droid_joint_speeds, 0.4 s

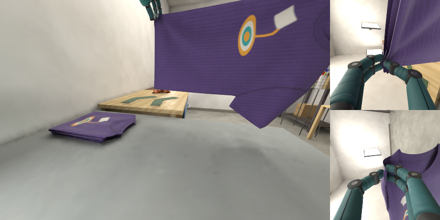R joints 98 56 -48 60 54 -55 -152, 763 -306 551, 95 0 -31, -31 0 -95, 0, tips 0 -9 143, 12 9 144, -12 8 144. L joints 105 58 -62 58 -118 49 -150, 769 308 551, 95 0 -31, -31 1 -95, 0, tips 0 5 141, 12 -11 146, -12 -11 146. Torso joints 485. Base. Head 22 18. Camera 195 37 286, 88 36 -31, 37 -93 0

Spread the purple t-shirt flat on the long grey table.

[0.01, -0.01, -0.01, 0.01, -0.01, -0.01, 0.02, 1.00, 0.000, 0.000, 0.000, 0.000, 0.000, 0.000, 0.000, 0.000, 0.000, -0.01, 0.02, 0.01, 0.00, 0.01, -0.01, -0.01, 1.00, 0.000, 0.000, 0.000, 0.000, 0.000, 0.000, 0.000, 0.000, 0.000, 0.000, 0.021, -0.132, 0.178, 0.00, 0.00]
